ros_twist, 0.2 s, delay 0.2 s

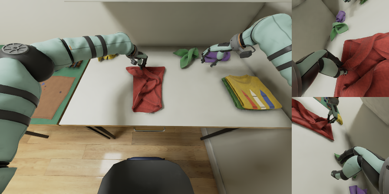R 635 -317 892, 0 0 -100, 69 72 0, 33, tips 13 16 104, 17 62 106, 3 62 105. L 682 20 822, 1 0 -100, -66 75 0, 0, tips 14 -29 105, 18 -42 105, 3 -37 105. Base. Head 0 41. Camera 222 -1 1221, 53 0 -85, 0 -100 0

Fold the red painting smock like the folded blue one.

right_twist: {linear: {x: 0.000, y: 0.000, z: 0.000}, angular: {x: 0.00, y: 0.00, z: 0.00}}
right_gripper: {position: 0.033}
right_thumb: {thumb_x: 0.000, thumb_y: 0.000, thumb_z: 0.000}
right_index: {index_x: 0.000, index_y: 0.000, index_z: 0.000}
right_middle: {middle_x: 0.000, middle_y: 0.000, middle_z: 0.000}
left_twist: {linear: {x: 0.003, y: 0.028, z: -0.014}, angular: {x: -0.04, y: 0.05, z: 0.00}}
left_gripper: {position: 0.000}
left_thumb: {thumb_x: 0.000, thumb_y: 0.000, thumb_z: 0.000}
left_index: {index_x: 0.000, index_y: 0.000, index_z: 0.000}
left_middle: {middle_x: 0.000, middle_y: 0.000, middle_z: 0.000}
cmd_vel: {linear: {x: 0.000, y: 0.000}, angular: {z: 0.00}}
head: {pan: 0.00, tilt: 0.00}
